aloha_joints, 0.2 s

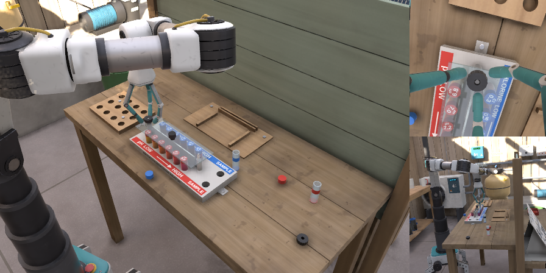R joints 88 54 -104 113 -98 76 -83, 415 -188 87, 0 0 -100, 80 -60 0, 36, tips 0 -24 199, 21 12 199, -21 13 199. Torso joints 448. Base. Camera -363 -825 814, 68 37 -64, 45 -89 -4
[1.543, 0.951, -1.823, 1.977, -1.705, 1.326, -1.448, 0.21, 0.000, -0.024, 0.199, 0.021, 0.012, 0.199, -0.021, 0.013, 0.199, 0.448, 0.000, 0.000, 0.000]

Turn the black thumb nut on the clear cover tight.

[1.554, 0.946, -1.838, 1.975, -1.700, 1.318, -2.110, 0.21, 0.000, -0.024, 0.199, 0.021, 0.012, 0.199, -0.021, 0.013, 0.199, 0.448, 0.000, 0.000, 0.000]
